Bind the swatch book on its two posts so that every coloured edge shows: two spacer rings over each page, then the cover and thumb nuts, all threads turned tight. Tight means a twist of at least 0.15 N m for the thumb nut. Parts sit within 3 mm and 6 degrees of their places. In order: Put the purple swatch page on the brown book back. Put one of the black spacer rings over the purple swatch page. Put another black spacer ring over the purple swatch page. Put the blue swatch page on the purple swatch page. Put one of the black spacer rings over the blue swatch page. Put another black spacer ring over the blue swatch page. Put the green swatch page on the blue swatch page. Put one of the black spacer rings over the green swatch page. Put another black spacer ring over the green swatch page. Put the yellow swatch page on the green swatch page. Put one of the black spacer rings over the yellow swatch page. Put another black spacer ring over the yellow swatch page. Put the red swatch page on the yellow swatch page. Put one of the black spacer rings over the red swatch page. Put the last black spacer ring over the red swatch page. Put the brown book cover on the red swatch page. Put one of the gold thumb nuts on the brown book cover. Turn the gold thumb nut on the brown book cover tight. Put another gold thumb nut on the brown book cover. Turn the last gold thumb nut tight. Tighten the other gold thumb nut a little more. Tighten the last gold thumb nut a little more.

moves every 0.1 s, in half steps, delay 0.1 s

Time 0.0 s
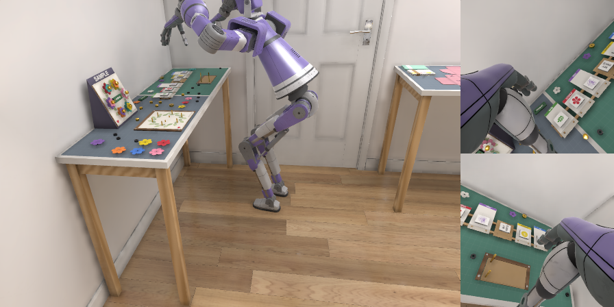C529 R476573735500600500410500543096t515488623i521606624m504606625r487607622e511529799 L431566665500600500590500457096t515512623i521394624m504394625r487393622e480552593

hold
R500494500e494504499 L500494500
R500482500e486506499 L502482500e506478499
R500466500e484498498 L502466500e510460497
R502454498e486488497 L500454500e514442497
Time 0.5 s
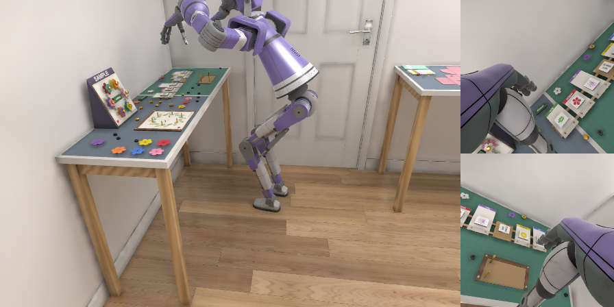C529 R476570735500600500410500543096t515488623i521606624m504606625r487607622e510529799 L431563665500600500590500457096t515512623i521394624m504394625r487393622e481550593

R502448498e488480495 L500446500500500502500e518434498
R500450500e492476495 L500448498e516436498
R500452500502500502500e496470496 L500450500e514440497
R500458500e498470498 L500458500e510446499
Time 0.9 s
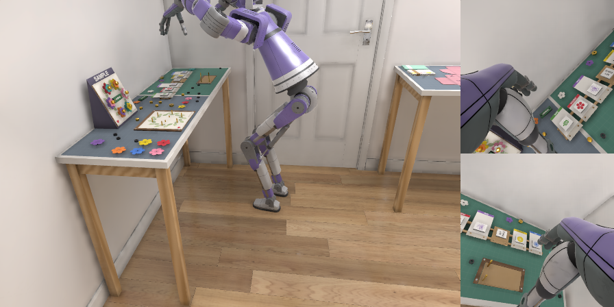C529 R477560735499600500410500543096t515488623i521606624m504606625r487607622e508525798 L431552665499600500590501457096t515512623i521394624m504394625r487393622e484537593

R500458500500500500500e500470498 L500458500e510446499
R500458500e500472498 L500460500e512446499
R500462500e500474498 L498462500e510448499
R498474500e498480500 L498472502e508456499
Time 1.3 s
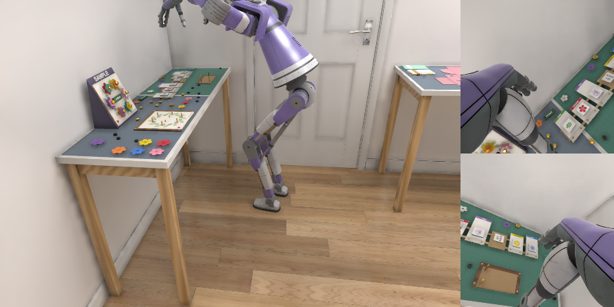C529 R477551735499600500410499543096t515488623i521606624m504606625r487607622e508519797 L431544665499600500590501457096t515512623i521394624m504394625r487393622e487525593

Re496490500 L498486502500500498500e504468498
R498498502500500498500 L500500502e502486498
hold
R500500500
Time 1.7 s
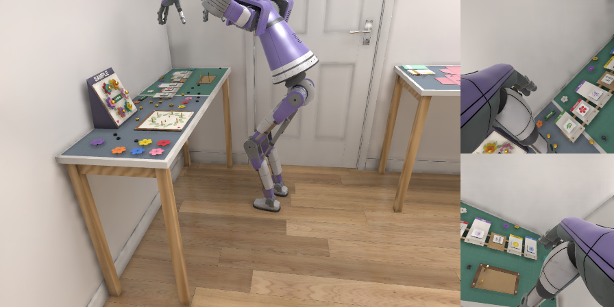C529 R476548735500600500410500543096t515488623i521606624m504606625r487607622e507517797 L431542665500600500590500457096t515512623i521394624m504394625r487393622e488518592

L500496498
hold
B500502501
B499505503
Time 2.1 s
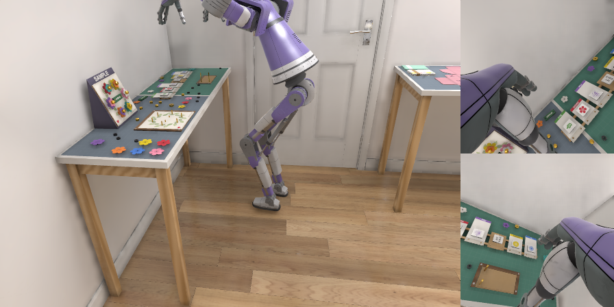C529 R476548735500600500410500543096t515488623i521606624m504606625r487607622e507517797 L431541665500600500590500457096t515512623i521394624m504394625r487393622e488518592

B498510507
B498515510
B497520513
B496525516
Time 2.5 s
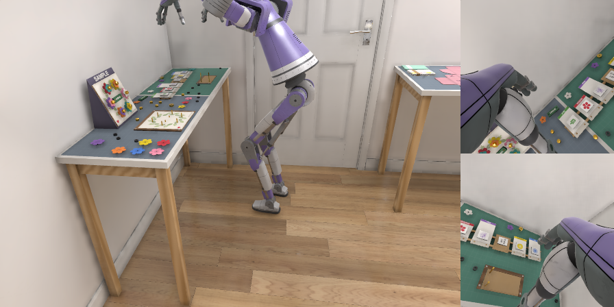C529 R474548729500600500409500541096t515488623i521606624m504606625r487607622e504517793 L431541658500600500591500459096t515512623i521394624m504394625r487393622e488518588

B495528519
B495532521
B494534522
B494536524
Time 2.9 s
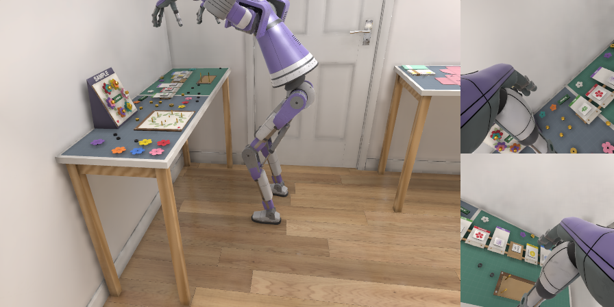C529 R469548712500600500407500536096t515488623i521606624m504606625r487607622e496517779 L429541639500600500593500464096t515512623i521394624m504394625r487393622e491518573

B493537525
B493538525
B493538525
B494539526
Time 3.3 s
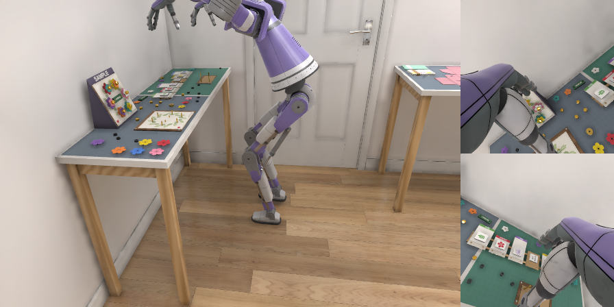C529 R464548690500600500404500529096t515488623i521606624m504606625r487607622e487517759 L430541615500600500596500471096t515512623i521394624m504394625r487393622e496518554

B494537525
B494535523
B494532521
B495529519
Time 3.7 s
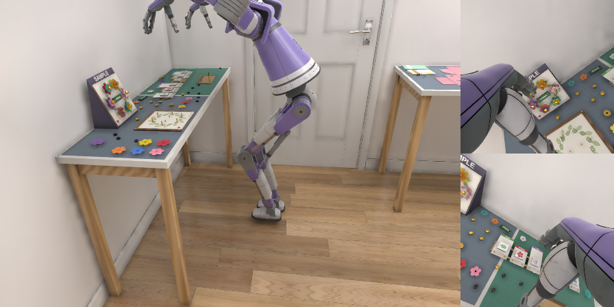C529 R461548669500600500403500522096t515488623i521606624m504606625r487607622e478517738 L432541590500600500597500478096t515512623i521394624m504394625r487393622e502518534

B496525517
B497522515
B497518511
B498513508
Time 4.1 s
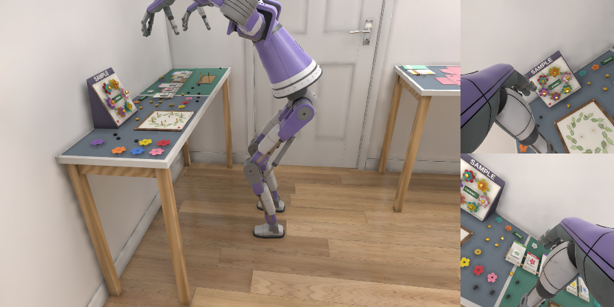C529 R459548655500600500402500518096t515488623i521606624m504606625r487607622e473517723 L434541576500600500598500482096t515512623i521394624m504394625r487393622e508518521

B499508505
hold
hold
hold
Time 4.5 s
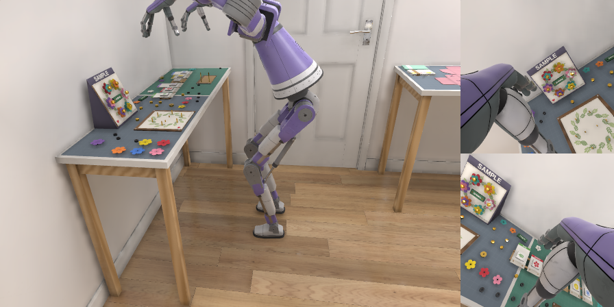C529 R459548650500600500401500516096t515488623i521606624m504606625r487607622e471517718 L435541570500600500599500484096t515512623i521394624m504394625r487393622e509518516

hold
hold
hold
hold
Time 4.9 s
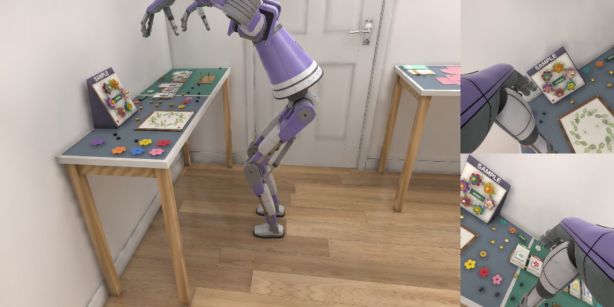C529 R459548650500600500401500516096t515488623i521606624m504606625r487607622e471517719 L435541571500600500599500484096t515512623i521394624m504394625r487393622e509518517

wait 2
R502504500498502498500
R506510503495504491500
R510514503491506487500e505506515
R512518503488508483500e508506519
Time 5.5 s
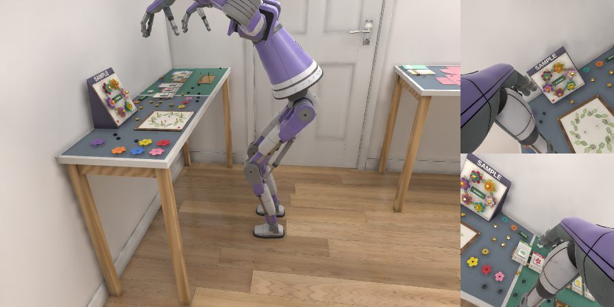C529 R460550650504600497402504518096t515488623i521606624m504606625r487607622e471518719 L435541570500600500599500484096t515512623i521394624m504394625r487393622e509518516

R517524506486512476500e510508521
R521528506483516470500e511514527
R528528505478520464500e515518534
R534528503474524459500e518520538
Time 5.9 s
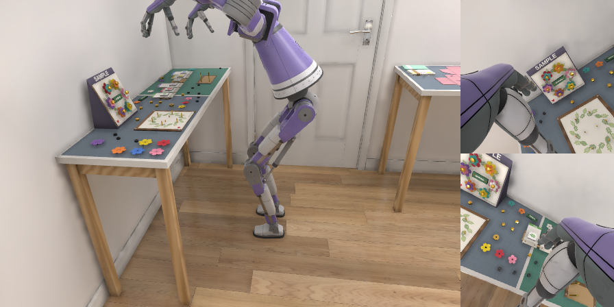C529 R464555651521597485406524526096t515488623i521606624m504606625r487607622e473519724 L435541571500600500599500484096t515512623i521394624m504394625r487393622e509518516

R540526502473530453500e520520536
R542520498471536449500e522524540
R545512495468542442500e526530543
R545502493466548436500e531532547
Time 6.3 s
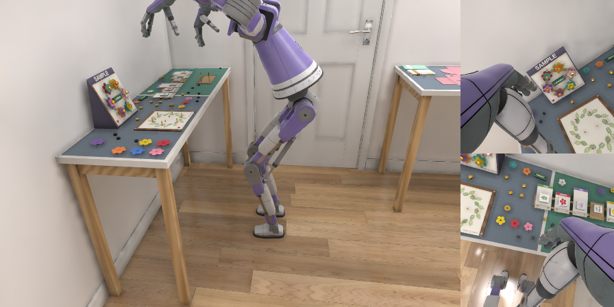C529 R474559650546578458430561537096t515488623i521606624m504606625r487607622e477524732 L435541570500600500599500484096t515512623i521394624m504394625r487393622e509518516

R541492490465554430500e535532548
R533474487464560424500e543528549
R522462486462566416500e551532553
R505448488463570410500e553534550
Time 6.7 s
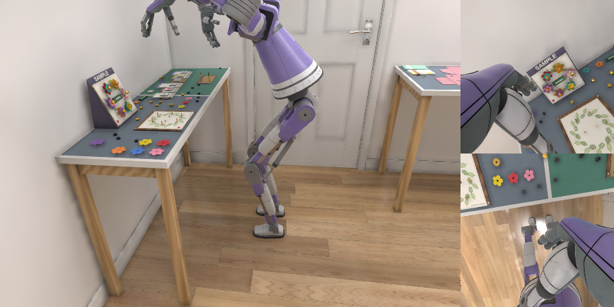C529 R482554646551535422487593534096t515488623i521606624m504606625r487607622e485530742 L435541571500600500599500484096t515512623i521394624m504394625r487393622e509518516

R485438492463574406500e556530544
R460424496462578398500e558530542
R435418503459578393500e557526536
R408414513455580387500e553520530
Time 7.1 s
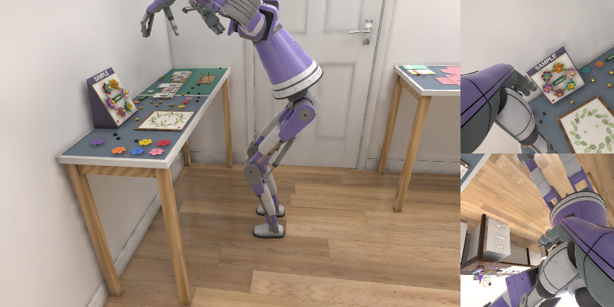C529 R476538643508488401561579495096t515488623i521606624m504606625r487607622e496536751 L435541571500600500599500484096t515512623i521394624m504394625r487393622e509518516

R391416521455578391500e546512523
R385422526456572397500
R391434525459560407500
R399442524461554414500
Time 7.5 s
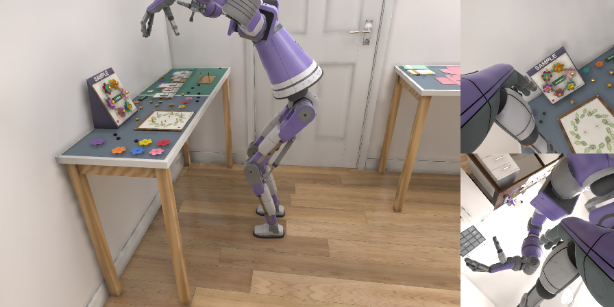C529 R451521649442479421579509439096t515488623i521606624m504606625r487607622e505539756 L435541571500600500599500484096t515512623i521394624m504394625r487393622e509518516

R411452521462548420500
R424464518464544424500
R436478518465542426500
R444490520465540426500
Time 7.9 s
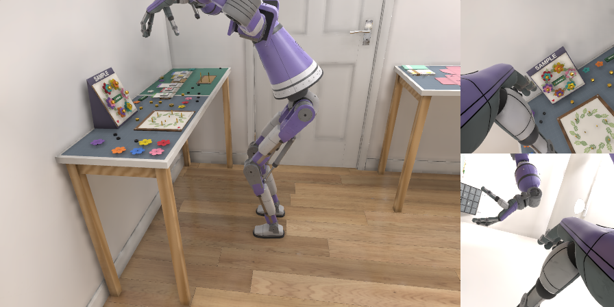C529 R432514654414506449543452423096t515488623i521606624m504606625r487607622e505538756 L435541571500600500599500484096t515512623i521394624m504394625r487393622e509518516

R456502522467538426500
R466514523469538428500
R478524522471538431500
R490536523473538433500e483494490
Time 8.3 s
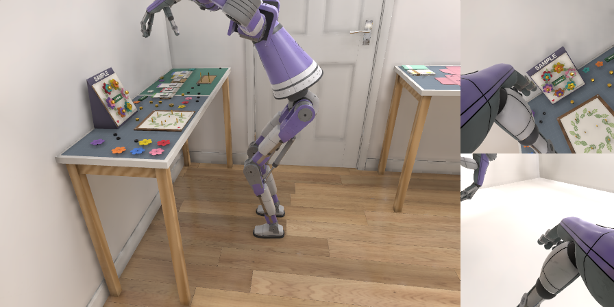C529 R423517660416544468487426434096t515488623i521606624m504606625r487607622e502535754 L435541571500600500599500484096t515512623i521394624m504394625r487393622e509518516

R500540522476536435500e483492490
R509546525480536436500e483494490
R519546526484536442500
R528546525488536444500
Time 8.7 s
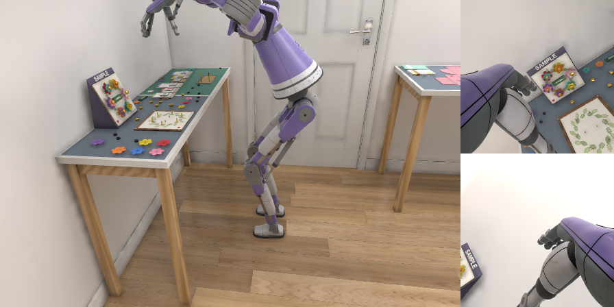C529 R424527666437574477439435456096t515488623i521606624m504606625r487607622e499533752 L435541571500600500599500484096t515512623i521394624m504394625r487393622e509518516

R534544526491536449500e487484489
R540542526495534451500e487490491
R541540528499534456500e487492491
R543534529502532460500e489490493
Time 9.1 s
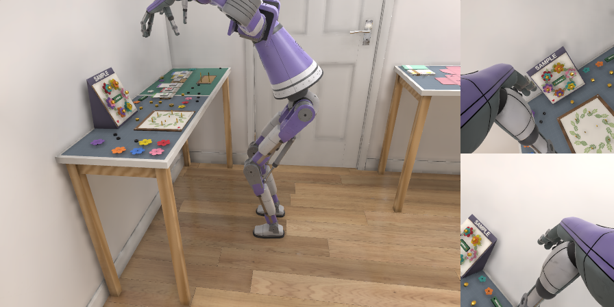C529 R432537671463591484411460479096t515488623i521606624m504606625r487607622e496531751 L435541571500600500599500484096t515512623i521394624m504394625r487393622e509518516

R545530529504530464500e492490495
R546522527505526468500e494488495
R542522526507524473500e493492493
R538516524506522477500e491496493
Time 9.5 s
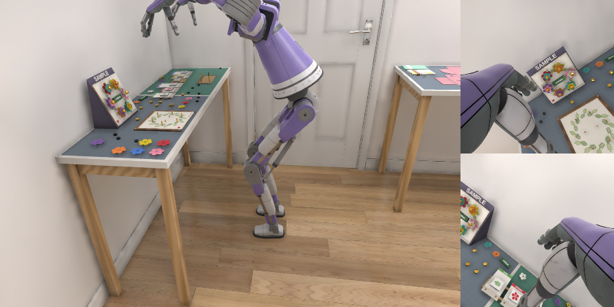C529 R443543678484598492401484498096t515488623i521606624m504606625r487607622e495529749 L435541571500600500599500484096t515512623i521394624m504394625r487393622e509518516

R534510522506520481500
R528508519508516485500
R522506516507512489500
R519504514505510490500e496496496
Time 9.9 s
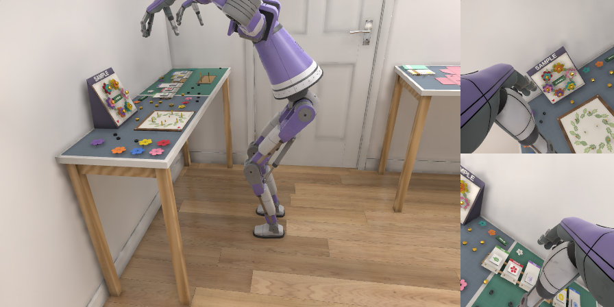C529 R450546682496600498401496511096t515488623i521606624m504606625r487607622e494528748 L435541571500600500599500484096t515512623i521394624m504394625r487393622e509518516

R513502509503508492500e494502497
R508502505
hold
hold
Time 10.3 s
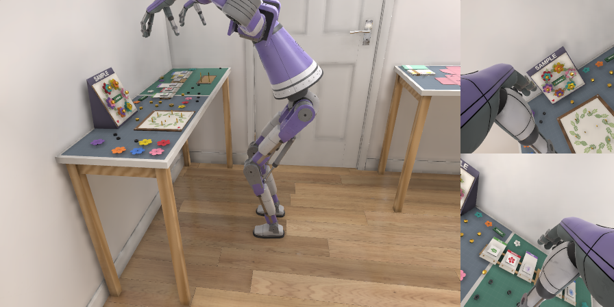C529 R452546684500600500401500516096t515488623i521606624m504606625r487607622e493527748 L435541571500600500599500484096t515512623i521394624m504394625r487393622e509518516

hold
Rm500499500
Ri498500500m500488501r500493501
Ri496500500m500457488r500467498
Ri495500500m501442464r502439474
Rm502456455r502446453
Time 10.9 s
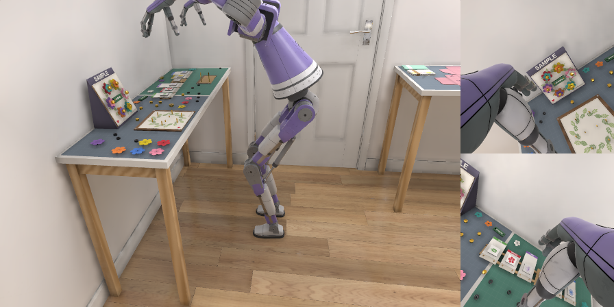C529 R452546684500600500401500516087t515488623i518606624m504575620r487584622e493527748 L435541571500600500599500484096t515512623i521394624m504394625r487393622e509518516

Ri498500500m502481466r504471450
Rr502493473
Rm501498493r500498492
Rm500499495r500500495
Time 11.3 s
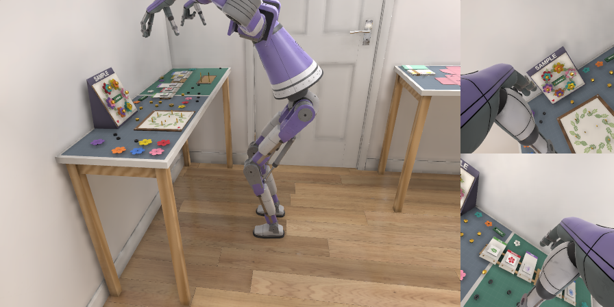C529 R452546684500600500401500516072t515488623i516605624m506544579r490540570e493527748 L435541571500600500599500484096t515512623i521394624m504394625r487393622e509518516

R495510506t500505501i500495501
R482528514t500510502i500490502e519504512
R469550525t500512501i500488501e526516519
R456568534500498500500t500511499i500487495e524534523
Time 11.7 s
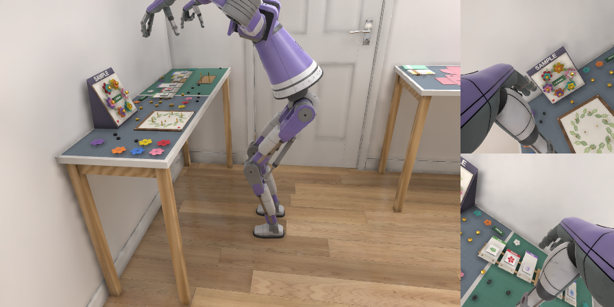C529 R451549685500600500401500516064t515493624i516600625m506543574r490540566e495528749 L435541570500600500599500484096t515512623i521394624m504394625r487393622e509518516

R450582539t500510494i500489491
R446586541t500511488i500488484
R446586541500498502500t500512484i499495492
R445588543t500505491i500496493
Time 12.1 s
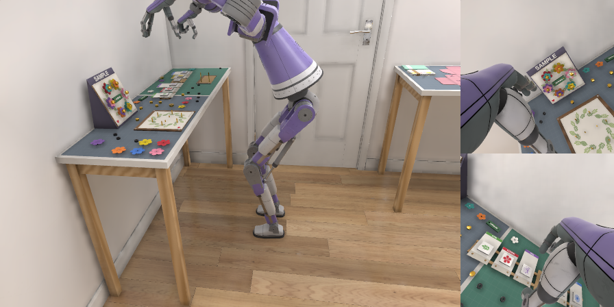C529 R441564693501600500401501515040t516508619i516582616m506543574r490540566e500537753 L435541571500600500599500484096t515512623i521394624m504394625r487393622e509518516

R448584541502498502500t500502496i500500499
R446588541t500504500i501495499m500500499r500500499
R446586541500498502500t500501498i500499497m500501500r500500501
R446586541500498502500t499503500i500497499r500499500
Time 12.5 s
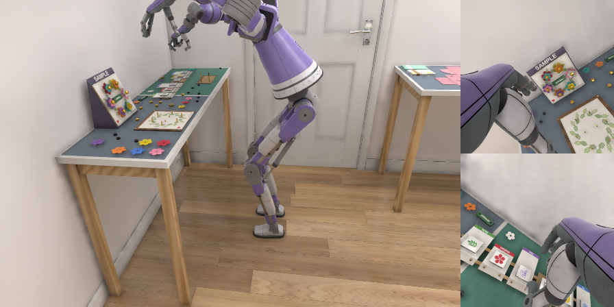C529 R428585703501600501401501513029t516516610i516577610m506543574r490540565e502546755 L435541571500600500599500484096t515512623i521394624m504394625r487393622e509518516

R448588541500498502500t500509499i501492497m500500498r500500498
R448588537500498502500t500500498i500501499m500499500r500500501
R452592533500498500500m500500501r500500501
R461594528
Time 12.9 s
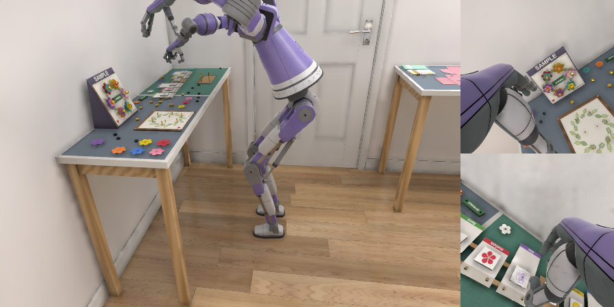C529 R417603711501600500401501511024t516520608i516574607m506543573r490540566e502554754 L435541571500600500599500484096t515512623i521394624m504394625r487393622e509518516

R472588521500498502500e491530489
R483574512e493522491
R491552505
R498524500
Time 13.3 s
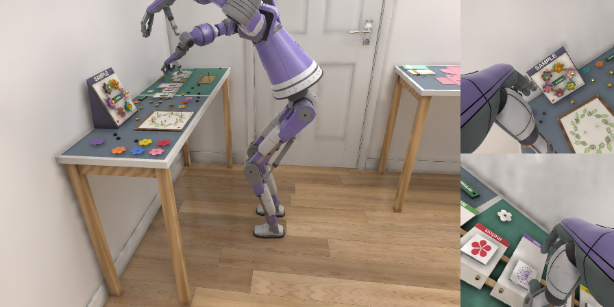C529 R412621715501600500401501510029t516516607i516578607m506544575r490540566e500560752 L435541571500600500599500484096t515512623i521394624m504394625r487393622e509518516

hold
hold
hold
R498510502
R498522504
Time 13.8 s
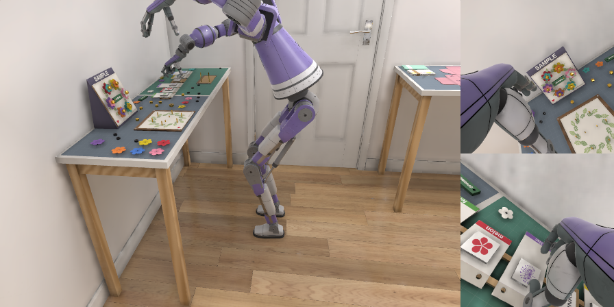C529 R412622715500600500401500510029t516516607i516578607m506544575r490540566e500561751 L435541571500600500599500484096t515512623i521394624m504394625r487393622e509518516

R498530502
R496530502500502500500
R498532502
R498532504
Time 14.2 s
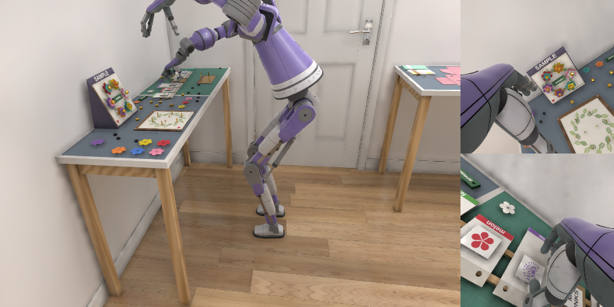C529 R411627715500600500401500510029t516516607i516578607m506544575r490540566e499564750 L435541571500600500599500484096t515512623i521394624m504394625r487393622e509518516

R500526502
R500520500
R500512500
hold
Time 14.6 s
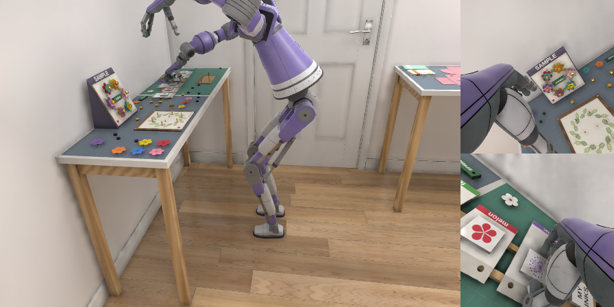C529 R411633716500600500401500511029t516516607i516578607m506544575r490540566e499566749 L435541571500600500599500484096t515512623i521394624m504394625r487393622e509518516

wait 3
R500502500
hold
R500504500
R500500500
hold
Rt501499500
hold
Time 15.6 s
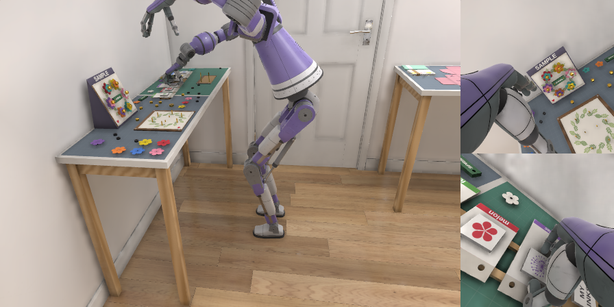C529 R411634716500600500401500511029t516516607i516578607m506544575r490540566e499567749 L435541571500600500599500484096t515512623i521394624m504394625r487393622e509518516

hold
hold
hold
Rt500504499i500496500
Rt500505499i500495500
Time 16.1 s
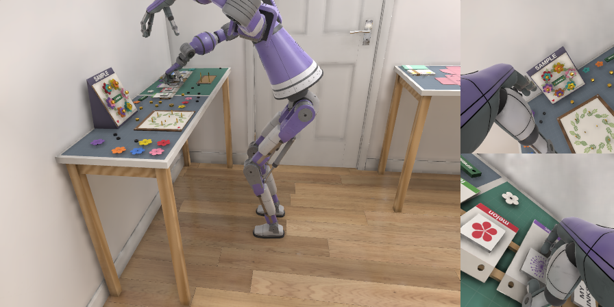C529 R411634716500600500401500511030t516516607i516578607m506544575r490540566e499567749 L435541571500600500599500484096t515512623i521394624m504394625r487393622e509518516

hold
Rt501504500i501495500
Ri501495500
Rt500499500i500499500m500500499
Rt499502500i500497499m500500497r500500498
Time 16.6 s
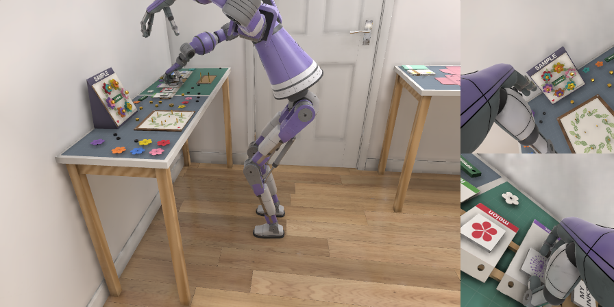C529 R411634716500600500401500511022t517521606i517572608m506544575r490540566e499567749 L435541571500600500599500484096t515512623i521394624m504394625r487393622e509518516

Rt500505499i501495498r500500497
Rm500500497r500500497
Rt501507498i501493498m500500497r500500497
R500494500m500500497r500500497
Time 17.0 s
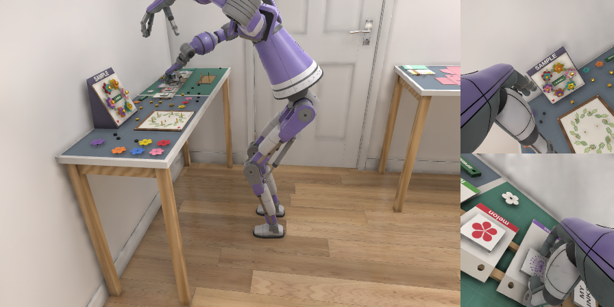C529 R411634716500600500401500511022t516521606i517571607m506544571r490540563e499567749 L435541571500600500599500484096t515512623i521394624m504394625r487393622e509518516

R500478500m500500497r500500497
R500458500500506500500m500500497r500500497
R502446504500520500500
R505442509500532500500m500500497r500501497
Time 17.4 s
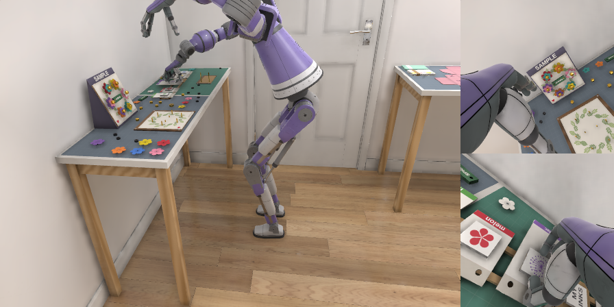C529 R411628716500600500401500514021t517521607i517571607m506544567r490540559e499565750 L435541571500600500599500484096t515512623i521394624m504394625r487393622e509518516

R512446517500538500500
R518448524502540500500m500500497
R525458533502538498500m500501498r500501499
R528466539500538498500
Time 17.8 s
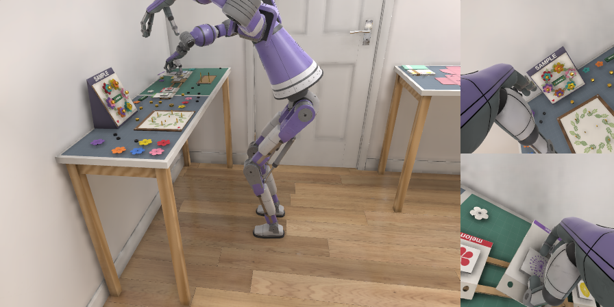C529 R414617720500600501409500541021t517521607i517571607m506544564r490541557e500562751 L435541571500600500599500484096t515512623i521394624m504394625r487393622e509518516

R534478546500540500500e519484514
R536484546500540500500r500501499
R535492548500538498500
R536496546500538498500
